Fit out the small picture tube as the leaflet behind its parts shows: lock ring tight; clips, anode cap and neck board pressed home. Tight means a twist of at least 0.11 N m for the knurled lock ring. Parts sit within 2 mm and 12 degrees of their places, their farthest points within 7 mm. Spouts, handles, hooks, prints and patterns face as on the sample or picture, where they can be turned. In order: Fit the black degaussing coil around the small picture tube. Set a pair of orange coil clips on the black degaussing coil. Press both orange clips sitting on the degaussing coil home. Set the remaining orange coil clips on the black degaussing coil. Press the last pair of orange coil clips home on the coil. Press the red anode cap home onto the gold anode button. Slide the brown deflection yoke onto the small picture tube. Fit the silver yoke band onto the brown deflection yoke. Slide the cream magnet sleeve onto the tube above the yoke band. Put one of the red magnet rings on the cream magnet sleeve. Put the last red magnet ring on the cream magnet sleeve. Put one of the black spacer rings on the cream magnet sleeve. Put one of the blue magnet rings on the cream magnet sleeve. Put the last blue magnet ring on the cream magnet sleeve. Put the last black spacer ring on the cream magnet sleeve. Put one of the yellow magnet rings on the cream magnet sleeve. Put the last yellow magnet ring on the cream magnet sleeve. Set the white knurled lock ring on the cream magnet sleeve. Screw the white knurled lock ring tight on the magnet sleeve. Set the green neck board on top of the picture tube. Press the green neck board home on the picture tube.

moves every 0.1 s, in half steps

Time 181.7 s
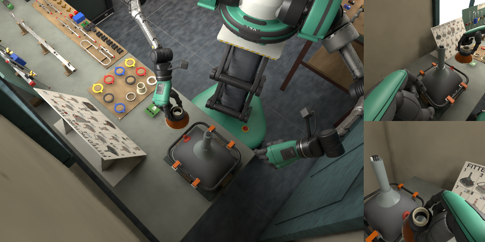C563 R497736377544587477453500412031t515515625i515578625m507544563r490541557l478541552e454692489 L571721334479588542589500545022t515479625i515428625m506457574r490460566l479461560e661702380

R533392464m500501499r499501499l500501499e497482447
R533394464
R535396464
R539398459
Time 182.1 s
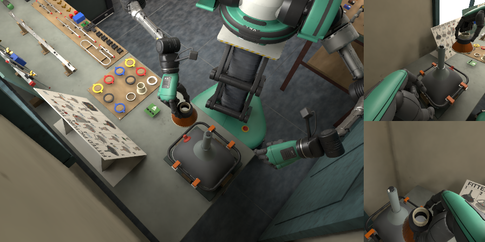C563 R504714369544587477453500412031t515515625i515578625m507545563r490542556l478542551e454688476 L571721334479588542589500545022t515479625i515428625m506457574r490460566l479461560e661702380

R543404452
R551420440
R557440431t504529493r500501499e535478402
R558472429e538484413
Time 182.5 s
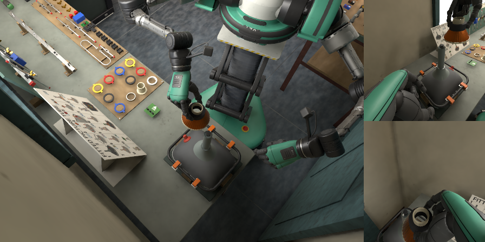C563 R514698357544587477453500412031t515515625i515578625m507545563r490542556l478542551e459685457 L571721334479588542589500545022t515479625i515428625m506457574r490460566l479461560e661702380

R550498435e537494430
R537510452e529502450
R522506469498500499500e519502470
R510502486
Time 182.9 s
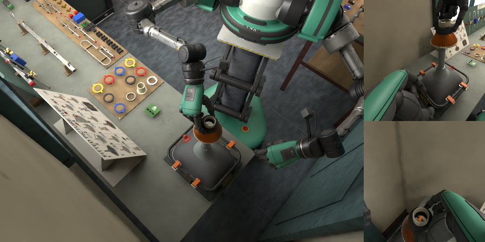C563 R522699346544587477453500412031t516515625i515578625m507545563r490543556l478542551e465684446 L571722334479588542589500545022t515479625i515428625m506457574r490460566l479461560e661702380

R503500497
hold
hold
R498512501499500498500
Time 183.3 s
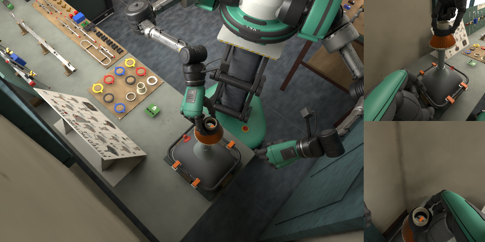C563 R523699346544587477453500412031t516515625i515578625m507545563r490543556l478542551e465684445 L571721334479588542589500545022t515479625i515428625m506457574r490460566l479461560e661702380

R498530501499500496500
R498546501499500496500
R498552501
R500546500
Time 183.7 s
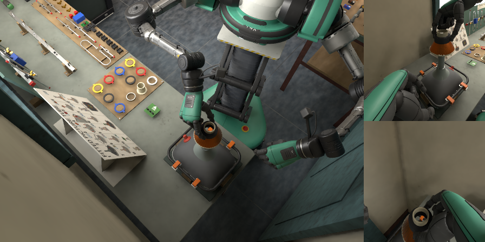C563 R522707345546585476453501412031t516515625i515578625m507545563r490543556l478542551e465689448 L571721334479588542589500545022t515479625i515428625m506457574r490460566l479461560e661702380

R500534500
R499520502
R499512502
R499508502
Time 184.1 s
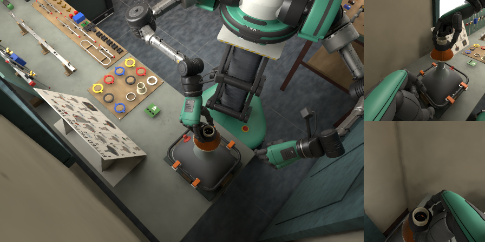C563 R522713345546585476453500412031t516515625i515578625m507545563r490543556l478542551e465691448 L571721334479588542589500545022t515479625i515428625m506457574r490460566l479461560e661702380

R502506501
R500506500
R500510500
R499518502
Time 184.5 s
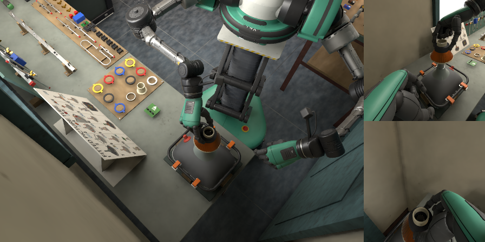C563 R522715345546585476453501412031t516515625i515578625m507545563r490543556l478542551e465692449 L571721334479588542589500545022t515479625i515428625m506457574r490460566l479461560e661702380

R499528502e498506506
R499540502e498512508
R499550502e500518508
R499556502e502524509
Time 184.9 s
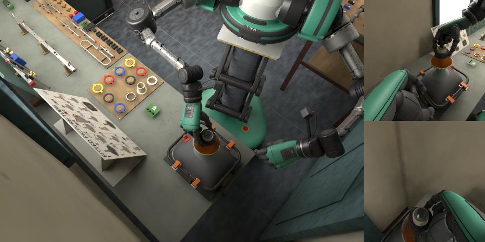C563 R522722346546585476453501412031t516515625i515578625m507545563r490543556l478542551e465695450 L571721334479588542589500545022t515479625i515428625m506457574r490460566l479461560e661702380

R500556500e502522507
R500556500e502522507
R500554500e503522505
R500542500
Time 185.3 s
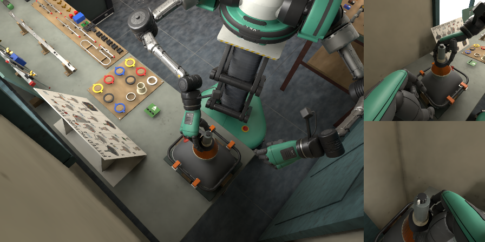C563 R522734345546585476453501412031t516515625i515578625m507545563r490543556l478542551e465700451 L571721334479588542589500545022t515479625i515428625m506457574r490460566l479461560e661702380

R499530502
R499512502
R499504502
hold
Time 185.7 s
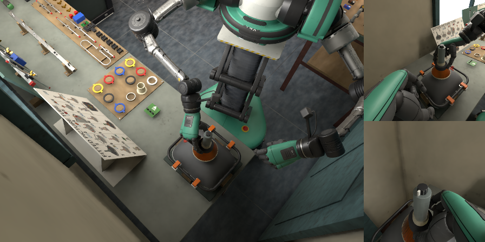C563 R522740345546585476453500411031t516515625i515578625m507545563r490543556l478542551e466702452 L571721334479588542589500545022t515479625i515428625m506457574r490460566l479461560e661702380

hold
R502502501t502515498i501484498
Rt499500500i500499500
Rt500499500i500501500
Rt499499500i500501500
Rt500499500i500502500
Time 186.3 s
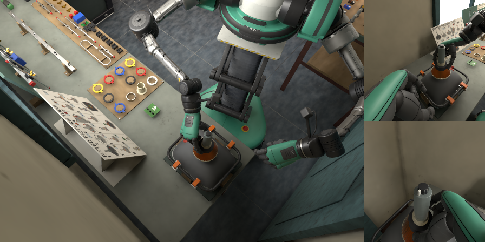C563 R523740346546585476453500412035t516513625i515580626m507545563r490543556l478542551e466702451 L571721334479588542589500545022t515479625i515428625m506457574r490460566l479461560e661702380

Rt500498500i500502500
Rt500491500i500508500m500499504r500499504l500499503 L500498500
Rt499493500m500498507
Ri500504500m500499508r500498507l501498506
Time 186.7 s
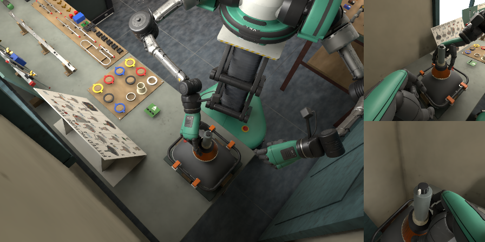C563 R523740346546585476453500412045t516506625i515588626m507544568r490542559l478541553e466702451 L571721334479588542589500545022t515479625i515428625m506457574r490460566l479461560e661702380

Rt499500500m500500506l501499503
R496494501m500500505r500500503
R491484504500498500500r500500502l500500502
R473486513500494500500r500500502
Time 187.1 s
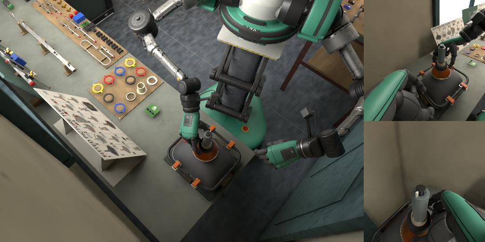C563 R522739346546585476454501411044t515506625i515587626m507543573r490541563l478540557e465701452 L571721334479588542589500545022t515479625i515428625m506457574r490460566l479461560e661702380

R451500525500488500500r500500502
R427516535500484500500r500500502l500500501
R411522543499480502500e466480567
R403526547499478502500r500499501
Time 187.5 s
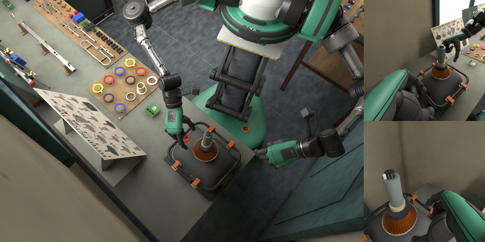C563 R506742354548586482465500406044t515506625i515587626m507543574r490541566l478540559e459698463 L571721334479588542589500545022t515479625i515428625m506457574r490460566l479461560e661702380

R403526547499478502500l501499501
R406530552499480502500
R407528554499482502500
R411530562499484502500
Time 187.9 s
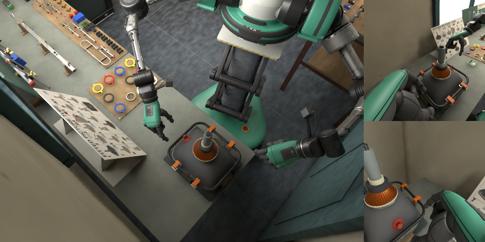C563 R487748365549586489479500402044t515506625i515587626m507543574r490540566l479539559e455696476 L571721334479588542589500545022t515479625i515428625m506457574r490460566l479461560e661702380

R417532565499488502500
R421536571502490501500
R426536574502492501500
R431536580
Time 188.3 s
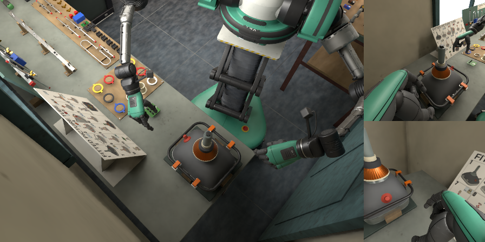C563 R471755380550586493485500401044t515506625i515587626m507543574r490540566l479539559e454695488 L571721334479588542589500545022t515479625i515428625m506457574r490460566l479461560e661702380

R434538583
R436540584
R438542584500498500500
R439542582
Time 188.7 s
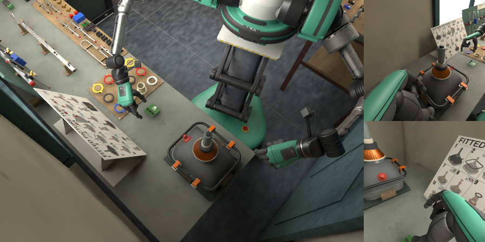C563 R458763398550586493486500401044t515506625i515587626m507543574r490540566l479539559e455692500 L571721334479588542589500545022t515479625i515428625m506457574r490460566l479461560e661702380

R441544583
R443546583
R443548583
R446544578501500502500
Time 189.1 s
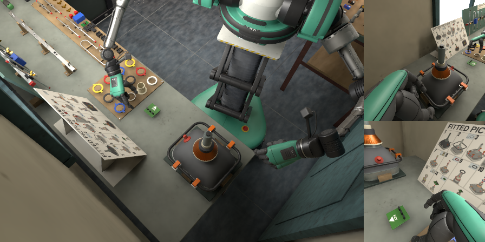C563 R446772415550586493486500401044t515506625i515587626m507543574r490540566l479539559e456690506 L571721334479588542589500545022t515479625i515428625m506457574r490460566l479461560e661702380

R453540568
R464532552
R477522537
R488512521
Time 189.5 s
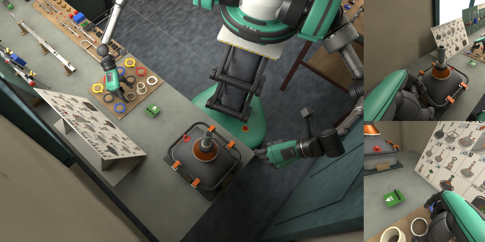C563 R440778425549587493486500401044t515506625i515587626m507543574r490540566l479539559e457690508 L571721334479588542589500545022t515479625i515428625m506457574r490460566l479461560e661702380

R495506511
R499500502
hold
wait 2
R504514501t500501500i500498500
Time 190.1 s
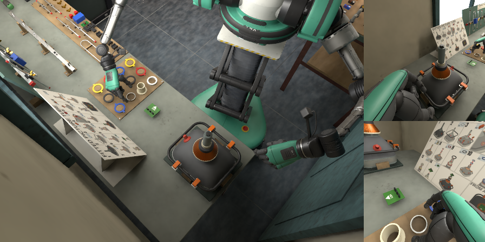C563 R439779425549587493486500401044t515506625i515587626m507543574r490540566l479539559e457690508 L571721334479588542589500545022t515479625i515428625m506457574r490460566l479461560e661702380

R506526502500498500500t500503500i500496500
R506532502e498516485
R502528501i500497500
Rt500503500
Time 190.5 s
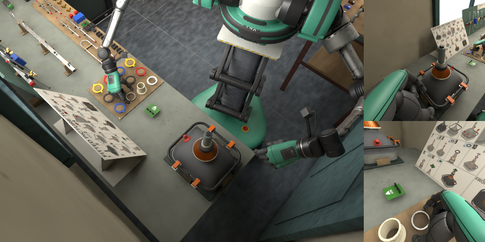C563 R440784425550587493487500401040t515509625i515583626m507543574r490540566l479539559e457693506 L571721334479588542589500545022t515479625i515428625m506457574r490460566l479461560e661702380

R500506500t500499500
Rt501513499i501486499m500500499r500500498l500500499
Rt502530495i503469494m500500497r500500497l500500498
Rt503537491i504465490r500500497l501500497
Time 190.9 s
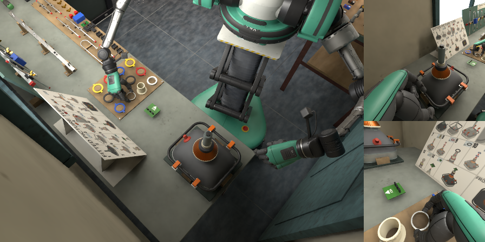C563 R440785425549587493487500401023t516519624i516571625m507543572r490540564l479539558e457693505 L571721334479588542589500545022t515479625i515428625m506457574r490460566l479461560e661702380

Rt501524494i502478493m500500497r500500497l501501497
R502496501t501516497i501484496m500500497r500500497
R502484499t501507499i499493499m500500497r500500497l500500498
R504468493t500503500i499497500m500500497r500500497l500500498
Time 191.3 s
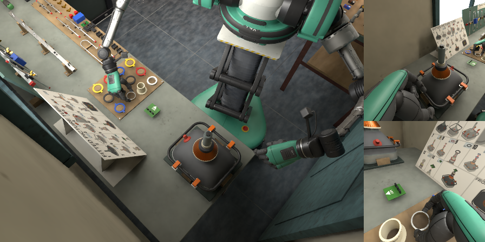C563 R441784425549587493487500401024t515519624i516572625m507544569r490540561l479540555e457692506 L571721334479588542589500545022t515479625i515428625m506457574r490460566l479461560e661702380

R513448477m500500497l500500498
R526436462
R543428446t501507499i501493499m500501498r500501499l500501499
R553424438m500501499r500502499
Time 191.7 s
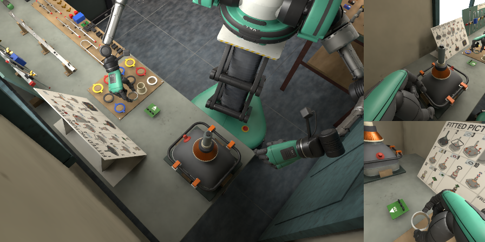C563 R447770416549587494487500401025t515518624i515572625m507544565r490540559l479540553e456687508 L571721334479588542589500545022t515479625i515428625m506457574r490460566l479461560e661702380

R559424432499500498500
R563428433t500507499m500500501
R568430432
R567430434
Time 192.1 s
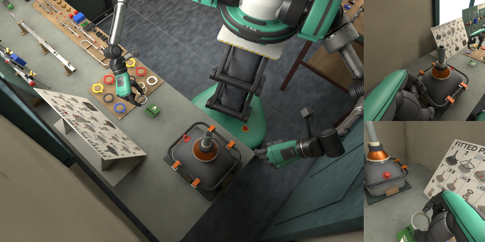C563 R458757404550587493487500401025t515519624i515572625m507544566r490541558l478541553e456686507 L571721334479588542589500545022t515479625i515428625m506457574r490460566l479461560e661702380

R567430434
R569432435
R569434435
R569434435
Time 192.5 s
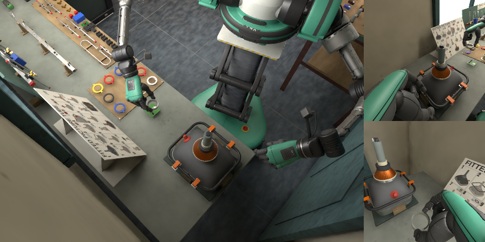C563 R473742389549587493487500401025t515519624i515572625m507544566r490541558l478541553e455688501 L571721334479588542589500545022t515479625i515428625m506457574r490460566l479461560e661702380

R569434433e493510444
R569434433
R569434433
R571434435
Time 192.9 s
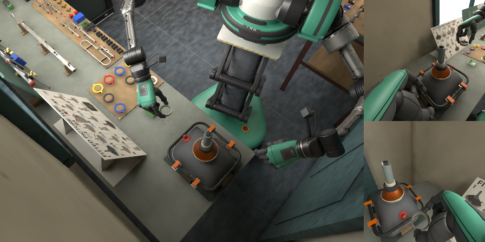C563 R488728375549587493486500401025t515519624i515572625m507544566r490541558l478541553e454691488 L571721334479588542589500545022t515479625i515428625m506457574r490460566l479461560e661702380

R571434435498500499500
R571436435
R571438433
R573438434e520486408
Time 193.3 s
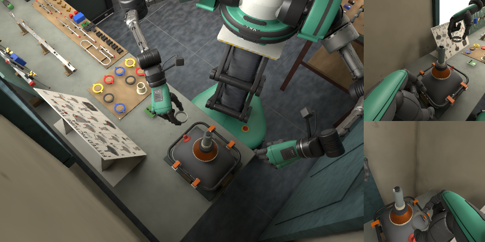C563 R500717363550587493486500401025t515519624i515572625m507544566r490541558l478541553e456692471 L571721334479588542589500545022t515479625i515428625m506457574r490460566l479461560e661702380

R573440434
R573446436500500500500
R571464443
R563482454
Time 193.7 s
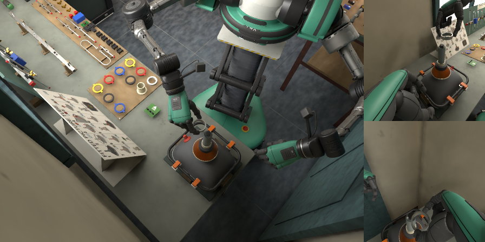C563 R517706348549587494487500401025t515519624i515572625m507544566r490541558l478541553e462688452 L571721334479588542589500545022t515479625i515428625m506457574r490460566l479461560e661702380

R548500472
R531512486
R516510496
hold
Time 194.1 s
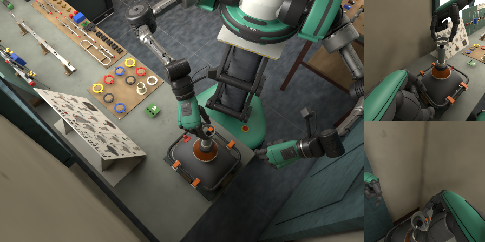C563 R522708345549587493486500401025t515519624i515572625m507544566r490541558l478541553e465689447 L571721334479588542589500545022t515479625i515428625m506457574r490460566l479461560e661702380

hold
hold
R500514500499500498500
R501532498499500496500
R501552498e497518510
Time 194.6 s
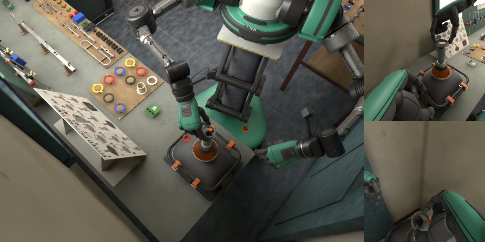C563 R523711345551586493486500401025t515519624i515572625m507544566r490541558l478541553e465691447 L571721334479588542589500545022t515479625i515428625m506457574r490460566l479461560e661702380

R500564500
R499570502
R500568500t499506499l500500501
R500552500498500499500
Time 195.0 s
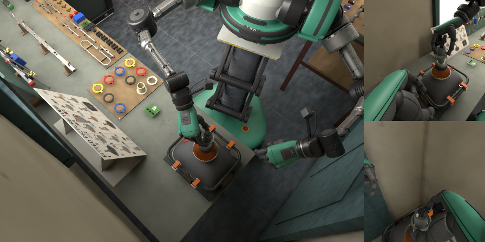C563 R522724345551586493486500401025t515519624i515572625m507544566r490541558l478541553e465696449 L571721334479588542589500545022t515479625i515428625m506457574r490460566l479461560e661702380

R502536501
R499518502
hold
hold
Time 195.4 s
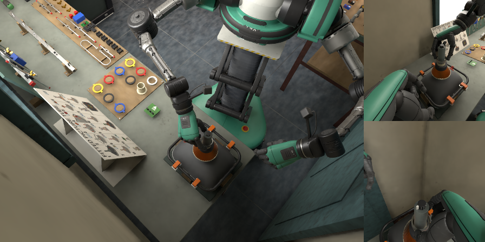C563 R523729345551585492486499401025t514518624i515572625m507544566r490542558l478541554e465698450 L571721334479588542589500545022t515479625i515428625m506457574r490460566l479461560e661702380

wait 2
R501504498502500499500
R501508498504500499500
R500510500
hold
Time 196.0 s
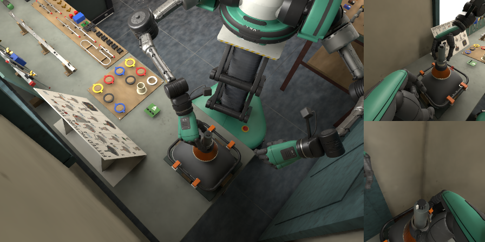C563 R523731345552585494487501401025t514518624i515572625m507544566r490542558l478541554e466698449 L571721334479588542589500545022t515479625i515428625m506457574r490460566l479461560e661702380

R500502500t502507499
R501500498
R502500499
hold
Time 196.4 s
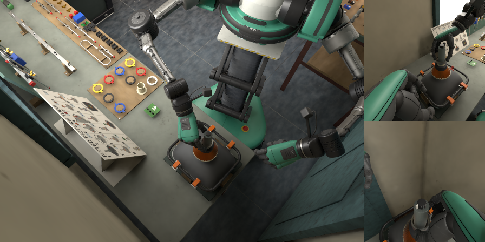C563 R523731344552585494486501401025t515519624i515572625m507544566r490542558l478541554e466699449 L571721334479588542589500545022t515479625i515428625m506457574r490460566l479461560e661702380

R501500502
R501502504
R499502502
R498502499t500506500
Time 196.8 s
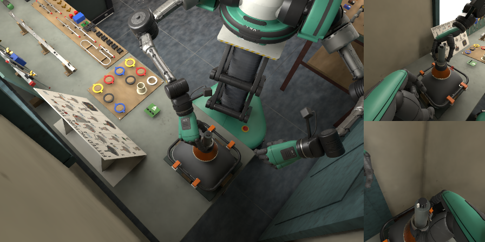C563 R523731345552585494486501401025t515519624i515572625m507544566r490542558l478541554e466699450 L571721334479588542589500545022t515479625i515428625m506457574r490460566l479461560e661702380

R498506499
R500512500
R502514501
R502512501
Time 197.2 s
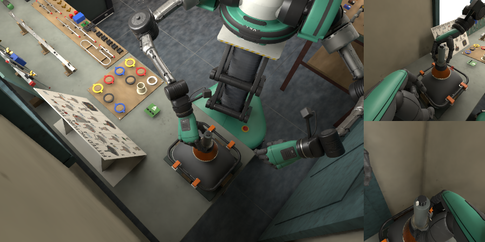C563 R523734345552585494487501401025t515518625i515572625m507544566r490542558l478541554e466700450 L571721334479588542589500545022t515479625i515428625m506457574r490460566l479461560e661702380

hold
hold
hold
Rt500503499i501497499
Rt500501500i500499500
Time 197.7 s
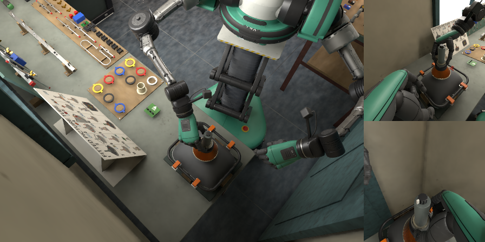C563 R523734345552585494486501401025t515518625i515572625m507544566r490542558l478541554e466700450 L571721334479588542589500545022t515479625i515428625m506457574r490460566l479461560e661702380

Rt500499500i500501500
Rt500498500i500502500
Rt500498500i500502500
Rt500497500i500503500
R500500500t500496500i500506500m500499503r500500502l500500502
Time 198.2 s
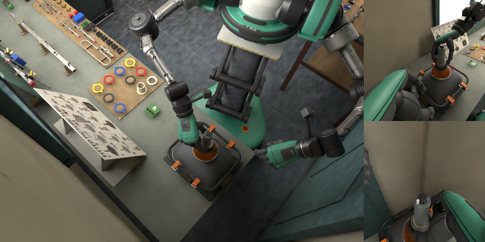C563 R523734345552585494486501401030t515515625i515576625m507544566r490542559l478541554e466700450 L571721334479588542589500545022t515479625i515428625m506457574r490460566l479461560e661702380

Rt500497500m500499505r500499505l500499504
Rt500499500m500500506
Rm500500505r500499505l501499503
R499494502r500500502l501499502
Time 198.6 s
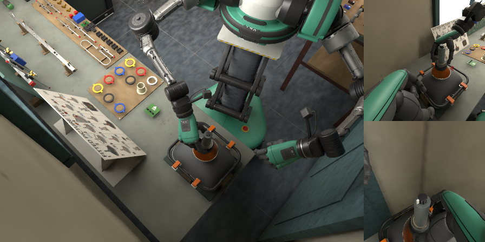C563 R523734345552585494486501401034t515513625i515580625m507544572r490540564l478540558e466700450 L571721334479588542589500545022t515479625i515428625m506457574r490460566l479461560e661702380

R498482501r500500502
R487470509l500500501
R472466519e481480522
R460476538e471482542
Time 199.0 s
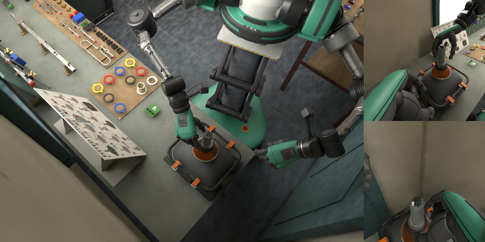C563 R519729347552585494486501401034t515513625i515580625m507543574r490540566l479539559e464698452 L571721334479588542589500545022t515479625i515428625m506457574r490460566l479461560e661702380

R456490558e468490561
R464508567e469498570
R476518562498498499500
R490524549
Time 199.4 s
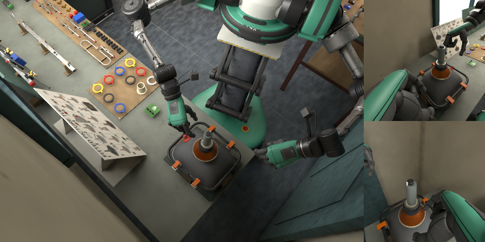C563 R513731360552585493487500401034t515513625i515580625m507543574r490540566l479539559e458696465 L571721334479588542589500545022t515479625i515428625m506457574r490460566l479461560e661702380

R494518534
R497510518
R498506508
hold
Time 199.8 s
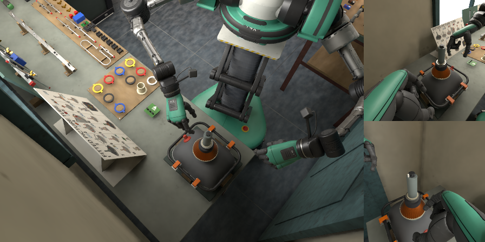C563 R512733363552585493487500401034t515513625i515580625m507543574r490540566l479539559e457697470 L571721334479588542589500545022t515479625i515428625m506457574r490460566l479461560e661702380

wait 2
Ri500502500m500500501
Rt500494500i501508501m499501512
Rt500485500i504515501m498513534
Rt500479499i506521499m499544547
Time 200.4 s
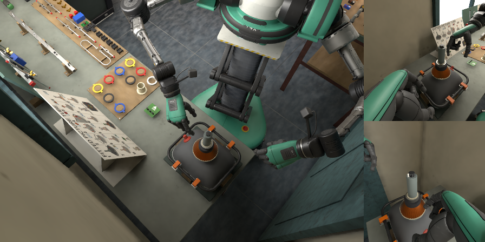C563 R512733363552585493487500401044t515507625i517588626m506544589r490540566l479539559e457697470 L571721334479588542589500545022t515479625i515428625m506457574r490460566l479461560e661702380

Rt500481498i506515499m501558537
Ri505510498m502542516
Rm501526502
hold
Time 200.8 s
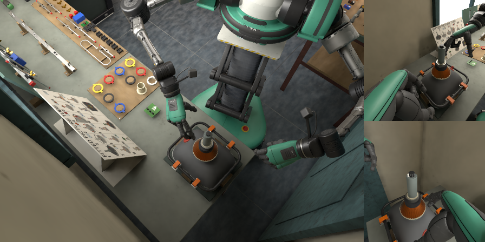C563 R512733363552585493487500401096t515489623i523604625m506598626r490540566l479539559e457697469 L571721334479588542589500545022t515479625i515428625m506457574r490460566l479461560e661702380

hold
R493504510502506501500t500505501i500492501m500491500
R483510524503512503500t500510501i500486501m500488500
R469518541507520506500t500514501i500486501m500489500
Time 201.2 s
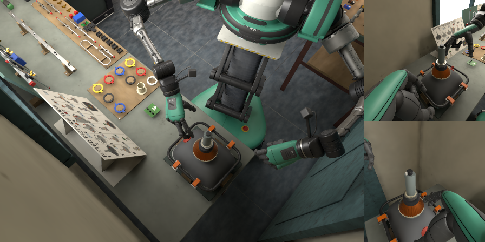C563 R510734365551586492483501401089t515493624i524597626m506598626r490540566l479539559e456696472 L571721334479588542589500545022t515479625i515428625m506457574r490460566l479461560e661702380

R460524553510526509500t500513500i500489500m500489500
R453530563511530512500t500512500i500489500m500488500
R448534566511532512500t500512500i500489500m500488500
R447534568511534512500t500506500i500499500m500498500
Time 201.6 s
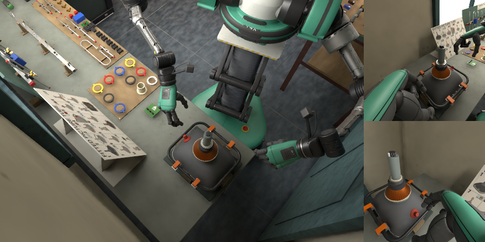C563 R501740377542590489463506407059t515509624i524582626m506584626r490540566l479539559e454694484 L571721334479588542589500545022t515479625i515428625m506457574r490460566l479461560e661702380

R447534568512534510500t501523497i499491499m500491498r500500498l500500498
R447534568512534510500t500502500i500497500m500496500r500500501l501500500
R448534566513534512500t501509499i500493499m500493499r499500500
R448532566513534512500t500492501i500501500m500500501r500500501l500500501
